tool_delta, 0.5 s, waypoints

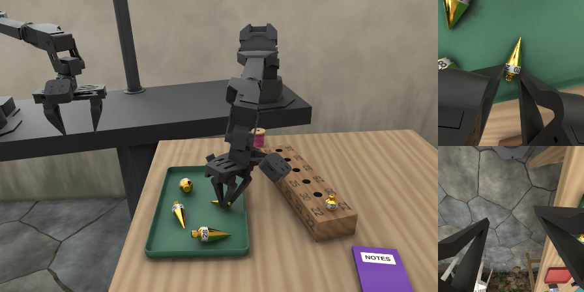R -348 322 745, -2 100 -3, 98 2 18, 66. L -2 437 593, -20 97 -10, 61 20 76, 19. Camera 458, -2 45 89, 100 5 0

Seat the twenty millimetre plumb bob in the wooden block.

R500500500 L500504481496498498490
